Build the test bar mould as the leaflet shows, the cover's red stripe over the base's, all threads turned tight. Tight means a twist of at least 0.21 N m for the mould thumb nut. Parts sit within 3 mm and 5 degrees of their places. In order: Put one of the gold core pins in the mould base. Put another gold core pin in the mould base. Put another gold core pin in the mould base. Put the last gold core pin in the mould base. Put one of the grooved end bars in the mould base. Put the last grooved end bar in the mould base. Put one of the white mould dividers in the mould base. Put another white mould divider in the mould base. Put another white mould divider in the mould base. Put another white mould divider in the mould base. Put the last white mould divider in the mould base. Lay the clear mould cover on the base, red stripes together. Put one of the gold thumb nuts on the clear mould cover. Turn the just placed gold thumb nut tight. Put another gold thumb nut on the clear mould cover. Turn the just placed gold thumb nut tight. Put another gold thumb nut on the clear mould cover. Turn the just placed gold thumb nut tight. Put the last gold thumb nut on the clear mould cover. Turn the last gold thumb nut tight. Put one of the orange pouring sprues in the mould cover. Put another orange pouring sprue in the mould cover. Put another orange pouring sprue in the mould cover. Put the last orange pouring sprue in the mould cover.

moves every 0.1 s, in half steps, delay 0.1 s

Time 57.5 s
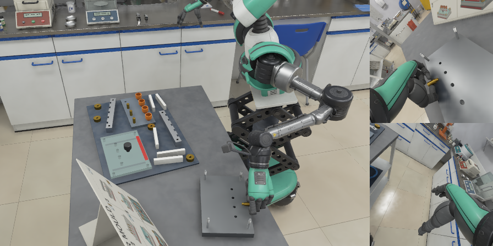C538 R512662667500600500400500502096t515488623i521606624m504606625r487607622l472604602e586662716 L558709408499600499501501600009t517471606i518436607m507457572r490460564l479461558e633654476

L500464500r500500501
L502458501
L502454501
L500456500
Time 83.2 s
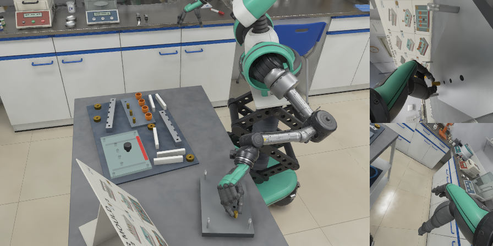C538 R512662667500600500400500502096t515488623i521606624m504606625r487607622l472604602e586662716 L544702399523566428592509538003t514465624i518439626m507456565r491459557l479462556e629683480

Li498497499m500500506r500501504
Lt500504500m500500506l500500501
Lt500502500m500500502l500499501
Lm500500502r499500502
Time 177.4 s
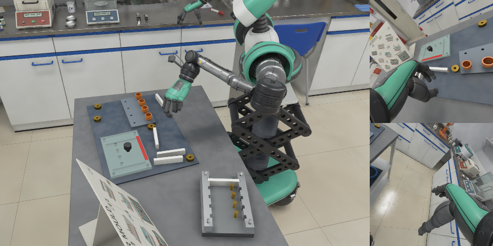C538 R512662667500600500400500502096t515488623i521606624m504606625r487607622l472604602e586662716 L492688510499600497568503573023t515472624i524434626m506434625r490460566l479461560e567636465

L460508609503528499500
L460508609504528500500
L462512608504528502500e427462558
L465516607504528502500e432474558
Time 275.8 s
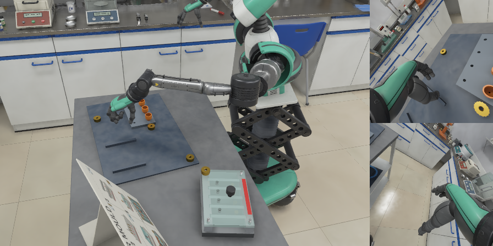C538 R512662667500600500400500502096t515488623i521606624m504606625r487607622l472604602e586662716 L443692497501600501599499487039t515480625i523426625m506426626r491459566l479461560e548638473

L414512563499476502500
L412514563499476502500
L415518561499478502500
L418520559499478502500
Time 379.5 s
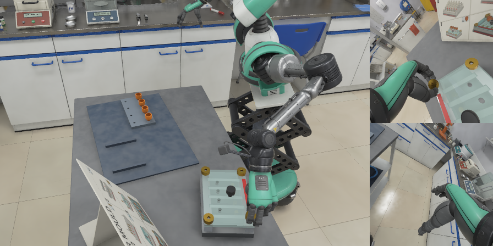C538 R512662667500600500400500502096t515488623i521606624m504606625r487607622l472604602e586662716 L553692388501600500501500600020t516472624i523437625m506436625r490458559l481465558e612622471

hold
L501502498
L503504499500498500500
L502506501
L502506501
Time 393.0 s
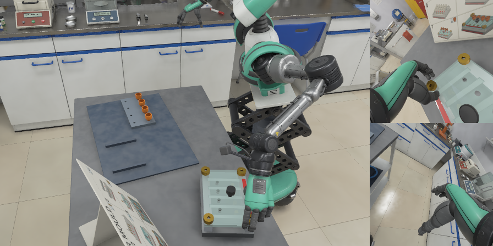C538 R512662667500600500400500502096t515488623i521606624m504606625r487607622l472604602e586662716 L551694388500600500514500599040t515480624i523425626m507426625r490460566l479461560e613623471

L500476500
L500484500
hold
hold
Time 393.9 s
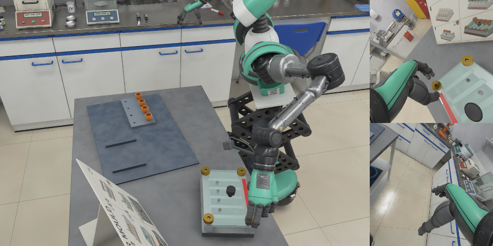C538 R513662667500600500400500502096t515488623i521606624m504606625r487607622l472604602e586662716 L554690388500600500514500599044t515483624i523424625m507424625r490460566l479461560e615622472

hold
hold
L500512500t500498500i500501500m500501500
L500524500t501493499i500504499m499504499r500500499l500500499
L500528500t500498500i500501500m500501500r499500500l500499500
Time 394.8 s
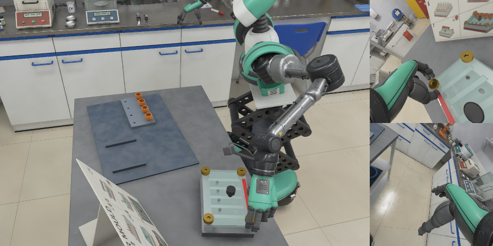C538 R512662667500600500400500502096t515488623i521606624m504606625r487607622l472604602e586662716 L554695388500600500514500599039t515479624i523426626m506426626r490460566l479461560e614624471

hold
Lt500501500
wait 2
Lt500494500i500507499m500507499
Lt500489500m500512499
Li500506500m500506500
Lt500495500i500505500m500505500
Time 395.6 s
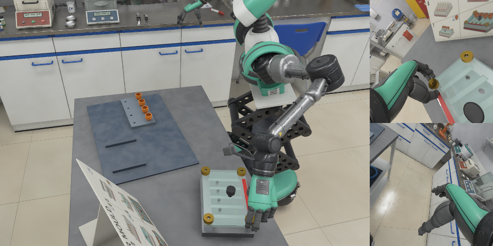C538 R512662667500600500400500502096t515488623i521606624m504606625r487607622l472604602e586662716 L554695388500600500514500599026t515473625i523432625m506434625r490460567l479461560e614624471

Lt500501500i500505500m500499500
Lt501493498i500503499m500504499r500500499l500500499
Lt502480493i499507497m500509496r500500497l501500497
Lt503474491i499510496m499512495
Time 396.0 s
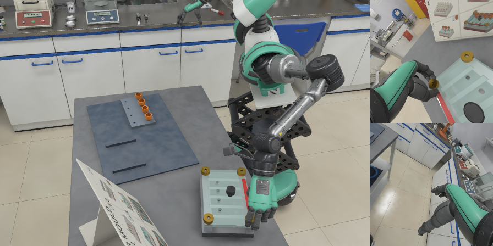C538 R512662667500600500400500502096t515488623i521606624m504606625r487607622l472604602e586662716 L554695388500600500514500599021t515471624i524435625m506435625r490460565l479461559e614624471

L500500500t502481494i499507498m499508497r500500497l501499497
Li499508498m500509497r500500497l501500497
Lt502481494r500500497l500500498
Lr500500497l500500498
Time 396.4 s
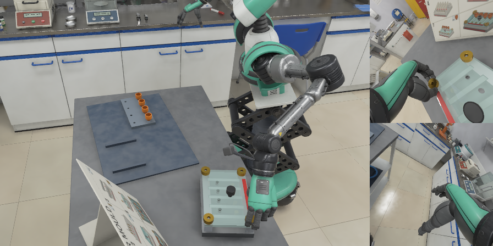C538 R512662667500600500400500502096t515488623i521606624m504606625r487607622l472604602e586662716 L554696388500600500514500599021t515471624i524435625m506435625r490460562l479461555e614624471

hold
Lr500500498l502502502
hold
hold
Ll502502503
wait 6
L500500500500514500500
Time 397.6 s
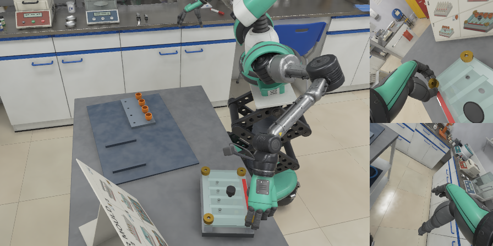C538 R512662667500600500400500502096t515488623i521606624m504606625r487607622l472604602e586662716 L554696388500600500514500599021t515471624i524435625m507435625r491460559l481464558e614623471

L500500500500526500500
L500500500500534500500
L499500502500534500500
L499500502500534500500
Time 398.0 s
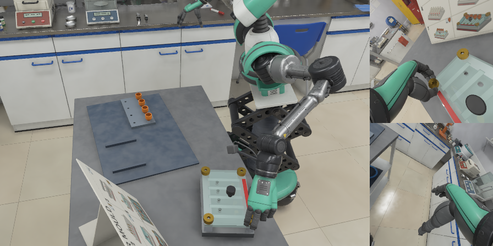C538 R513662667500600500400500502096t515488623i521606624m504606625r487607622l472604602e586662716 L554696388500600500531500595020t515471624i524435625m507435625r491460559l481464558e618626472

L499500502500538500500
L499500502500556500500
L501500503500574500500
L501500503500578500500
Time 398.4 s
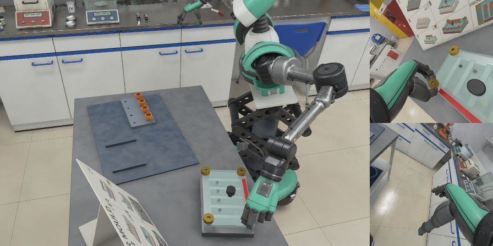C538 R512662667500600500400500502096t515488623i521606624m504606625r487607622l472604602e586662716 L554696388500600500560500580020t515470624i524435625m507435625r491460559l481464558e623636471

L501502503500570500500
L500500504500552500500
L500500504500534500500
L500500504501516498500
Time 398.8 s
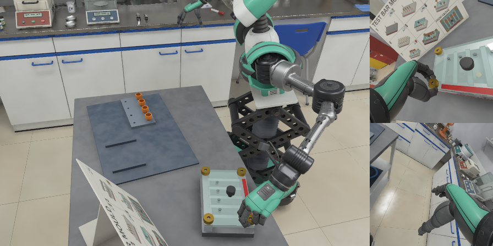C538 R513662667500600500400500502096t515488623i521606624m504606625r487607622l472604602e586662716 L554696388499600500587501550020t515470624i524434625m506435625r491460559l481464558e621645468

L500500504501506498500
hold
hold
L501500503501524498500
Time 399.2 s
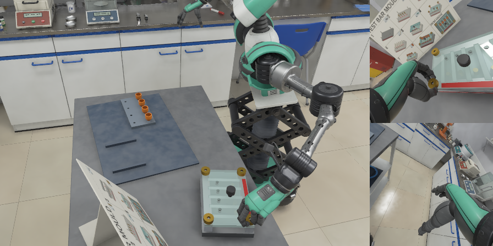C538 R513662667500600500400500502096t515488623i521606624m504606625r487607622l472604602e586662716 L554696388499600500590501543020t515470624i524434625m506435625r491460559l481464558e620646468

L501500503501548498500
L501500503501558498500
L501500503501554498500
L501500503501540498500
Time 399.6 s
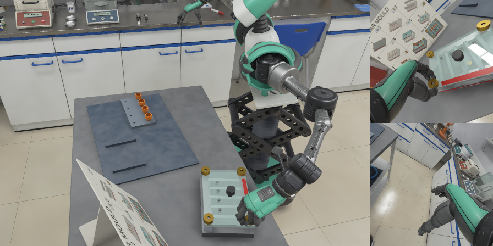C538 R513662667500600500400500502096t515488623i521606624m504606625r487607622l472604602e586662716 L554696388499600500599501515020t515470624i524434625m506435625r491460559l481464558e611650463

L501500503501524498500
L500500504501510498500
hold
hold
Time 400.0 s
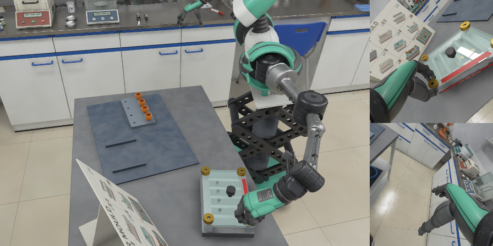C538 R512662667500600500400500502096t515488623i521606624m504606625r487607622l472604602e586662716 L554696388499600500600501500020t515470624i524435625m506435625r491460559l481464558e606651462

Lt501490498i499504499m500505499l500500501
Lt501500500i500501500m500501500l500499500
Lt500501500i500499500m500499500l501500500
L503500503t500501500i500498500m500498500l501500500
Lt500501500i500497500m500498500
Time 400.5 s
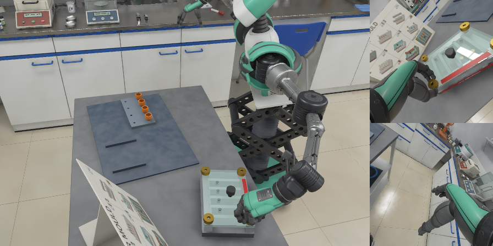C538 R512662667500600500400500502096t515488623i521606624m504606625r487607622l472604602e586662716 L554696388499600500600501499024t514473624i524434625m506434626r491460559l481464558e606651462

Lt501502500i500497500m500497500
Lt501507500i500493500m500492500r500500502l500499500
Li500495500m500491500l499499500
Lt500505500
Li500499500m500496499r500500502l500499500
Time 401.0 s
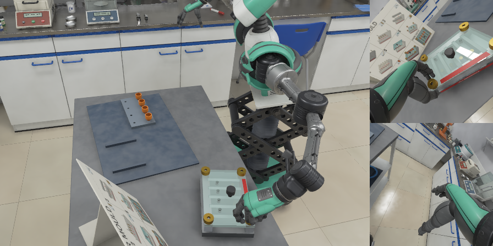C538 R512662667500600500400500502096t515488623i521606624m504606625r487607622l472604602e586662716 L554696388500600500600500499038t515479624i524427625m506425625r491460561l480464558e607651462

Ll500499500
Lm500501500r500500502l500499500
Lm500503501r499500502l500499500
hold
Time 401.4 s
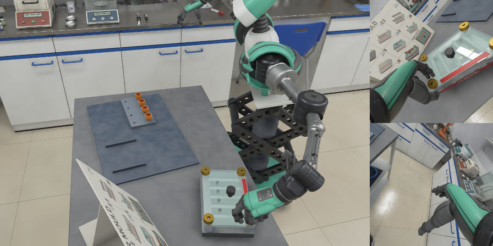C538 R512662667500600500400500502096t515488623i521606624m504606625r487607622l472604602e586662716 L554696388500600500600500500040t515480624i524426625m506424625r490460563l479462558e607651462

Lr500500502l500499501
Lm500501500r500500502
L500496500m500501500r500500502l500499501
L501494498500494500500
L501494498500466500500
L501498498500434500500
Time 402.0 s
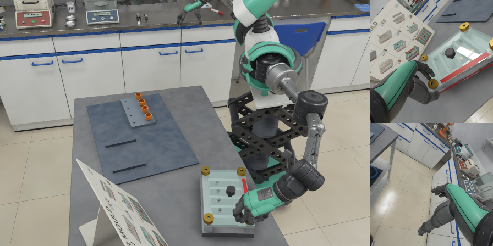C538 R512662667500600500400500502096t515488623i521606624m504606625r487607622l472604602e586662716 L554695388500600500600500503039t515481624i524426625m506426625r490460566l479461560e610650463

L502498501500414500500
L499498502499410502500
L497498501499410502500
L496498500499410502500
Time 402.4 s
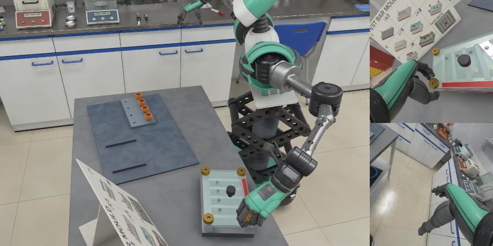C538 R513662667500600500400500502096t515488623i521606624m504606625r487607622l472604602e586662716 L554695388500600501582499557039t515481624i524426625m506426625r490460566l479461560e622641469

L496498500500410500500
L497498501500410500500
L497498501500410500500
L499500497497414501500
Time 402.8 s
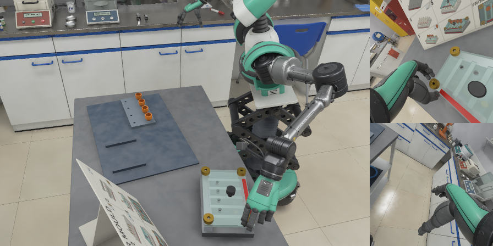C538 R512662667500600500400500502096t515488623i521606624m504606625r487607622l472604602e586662716 L554694388501600500533500594039t515481624i524426625m506426625r490460566l479461560e616624472

L512502481488444502500
L525502463482476501500e480486500
L531502452487494501500
L524500449
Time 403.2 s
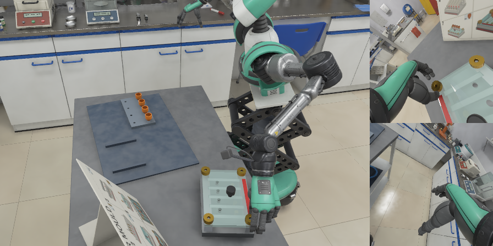C538 R512662667500600500400500502096t515488623i521606624m504606625r487607622l472604602e586662716 L557695383500600492501508600045t515486625i524426625m506426625r490460566l479461560e611621471

L495500450t501492499
L463502460t502495499
L446500490t501499500
L447498521
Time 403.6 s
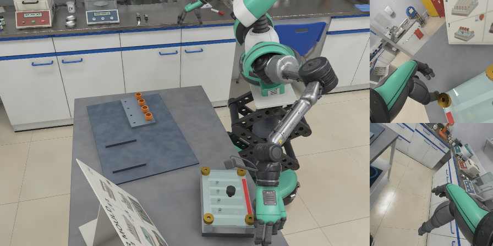C538 R513662667500600500400500502096t515488623i521606624m504606625r487607622l472604602e586663716 L554695375500600492500508600038t515480624i524426625m506426625r490460566l479461560e605626467

L470496546
L497498553
L522500540
L536502522t498502500
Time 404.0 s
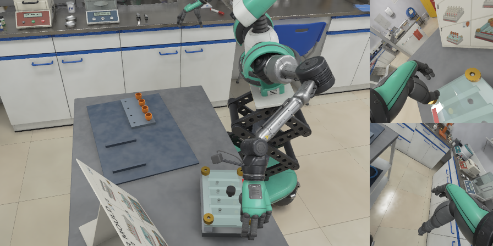C538 R512662667500600500400500502096t515488623i521606624m504606625r487607622l472604602e586662716 L549695383500600491500509600039t517480624i524426625m506426625r490460566l479461560e608622470

L540500502
L541500491t494501500
L536500502t492498500
L526500520501502498500t491494499
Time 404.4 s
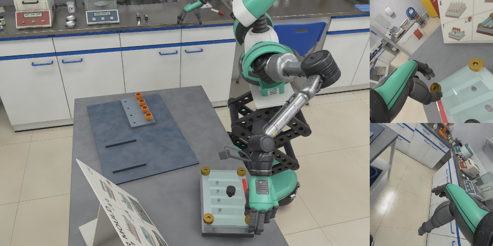C538 R512662668501600500400501502096t515488623i521606624m504606625r487607622l472604602e586662716 L556695384500600491500509600045t518486625i524426625m506426625r490460566l479461560e612620472

L504502521504510500500t495494499
L485502511509516499500t500498500
L475502502512518498500t503500500
L475502502512518498500
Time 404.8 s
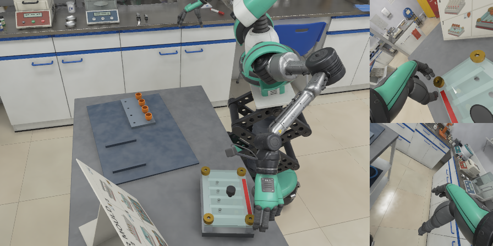C538 R513662667500600500400500502096t515488623i521606624m504606625r487607622l472604602e586662716 L556695388500600495507505600039t512480624i524426625m506426625r490460566l479461560e613620473

L485502500508512501500t502501500
L496500500504506502500
hold
hold
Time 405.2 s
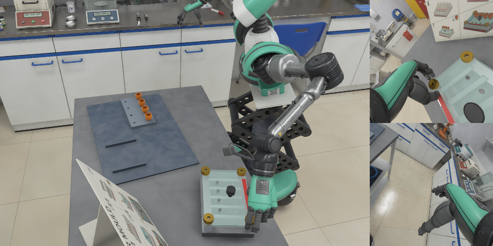C538 R512662667500600500400500502096t515488623i521606624m504606625r487607622l472604602e586662716 L554695388500600500514500599039t515481624i524426625m506426625r490460566l479461560e613622472

hold
Lt500495500i500505500m500506500
Lt500489500i500511500m500511500
Lt500495500i500502500m500502499
Lt501485496i499507498m500507497r500500498l500500498
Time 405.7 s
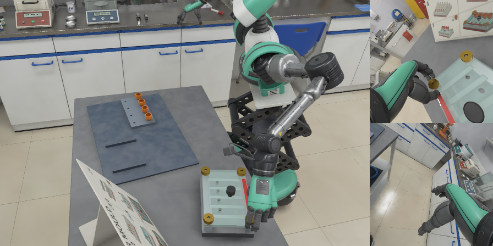C538 R512662667500600500400500502096t515488623i521606624m504606625r487607622l472604602e586662716 L554695388500600500514500599026t515474624i524433625m506433626r490460566l479461560e613622472

Lt503475491i498512496m500512495r500500497l501500497
Lt504468487i498517495m499516494r500500497
Lr500500497l501499497
Lm500515494r500500497
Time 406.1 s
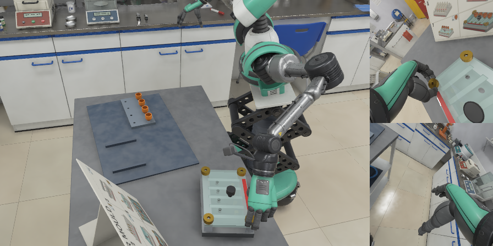C538 R512662667500600500400500502096t515488623i521606624m504606625r487607622l472604602e586662716 L554696388500600500514500599019t515469623i524435625m506435624r490460563l479461557e613622472

Lr500500497l500500498
Lt503471488m500514494r500500497l500500498
Lt502473489i498513496m499513495l500500498
Lt502474490m499512495r500499498l502502502
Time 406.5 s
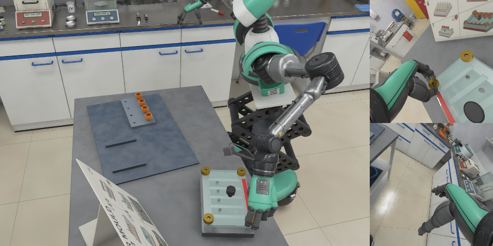C538 R512662667500600500400500502096t515488623i521606624m504606625r487607622l472604602e586662716 L554696388500600500514500599019t515469623i524435625m506435624r490460559l479460553e613622472

hold
Ll502502503
Ll502502503
Li498512496
Ll501501502
hold
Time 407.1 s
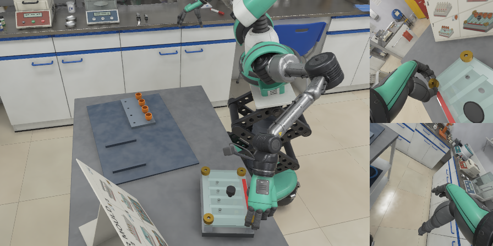C538 R512662667500600500400500502096t515488623i521606624m504606625r487607622l472604602e586662716 L554696388500600500514500599019t515469623i524435625m506435624r490459558l481464558e613622472

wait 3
L500500500500512500500
L500500500500526500500
L500500500500534500500
L500500500500534500500
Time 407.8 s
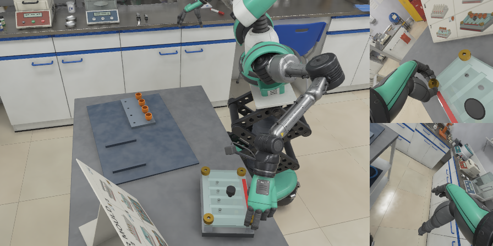C538 R512662667500600500400500502096t515488623i521606624m504606625r487607622l472604602e586662716 L554696388500600500525500597019t515469623i524435625m506435624r490459558l481464558e616624472

L499500502500534500500
L499500502500536500500
L501500503500554500500
L501500503500574500500
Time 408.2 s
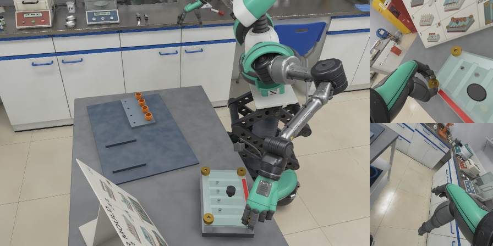C538 R512662667500600500400500502096t515488623i521606624m504606625r487607622l472604602e586662716 L554696388500600500548500587019t517469623i524435625m505435624r490459558l481464558e621630472

L501500503500580500500
L499500502500572500500l500500501
L498500504500554500500t497476490
L498500504500536500500t495477491
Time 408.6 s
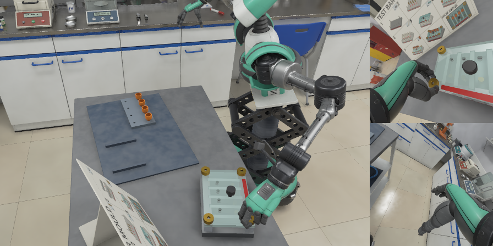C538 R513662667500600500400500502096t515488623i521606624m504606625r487607622l472604602e586663716 L554696388500600500585500553018t522468623i524434625m505436624r490459558l480465559e621644468

Lt494477491m501510496
Lt493477491
Lt492478491
hold
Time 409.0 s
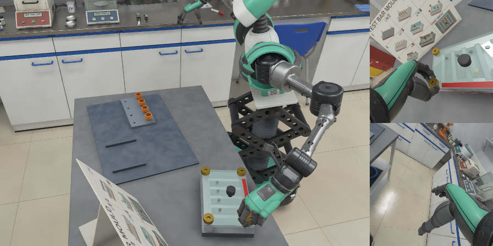C538 R513662667500600500400500502096t515488623i521606624m504606625r487607622l472604602e586662716 L554696388499600500590501544018t522468623i524434625m505436624r490459558l480465559e620645468

hold
L500500504501526498500
L500500504501550498500
L500500504501562498500
L501500503501558498500
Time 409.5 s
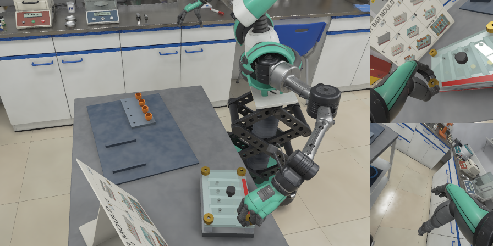C538 R512662667500600500400500502096t515488623i521606624m504606625r487607622l472604602e586662716 L554696388500600500597500525018t522468623i524434625m505436624r490459558l480465559e614649465

L501500503501542498500
L503500503501526498500
hold
hold
